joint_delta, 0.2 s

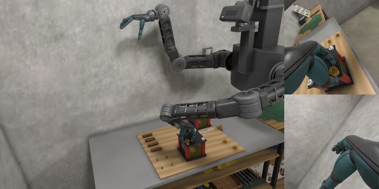R joints 88 14 -10 81 11 -94 8, 666 -286 709, 59 -6 -80, 80 -7 59, 96, tips 15 -12 123, 21 106 124, 4 106 125, -13 107 122. L joints 85 14 -102 59 121 -100 -129, 518 75 145, 1 0 -100, 99 11 1, 32, tips 15 -24 124, 24 -71 125, 6 -71 125, -10 -40 64. Torso joints 360. Base. Camera 970 881 830, -25 -88 -39, -94 31 -10

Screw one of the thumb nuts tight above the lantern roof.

R505499499495500500499500 L499586513582554637720501t500501500i500500500m500499500r500500502 T497 B500500500
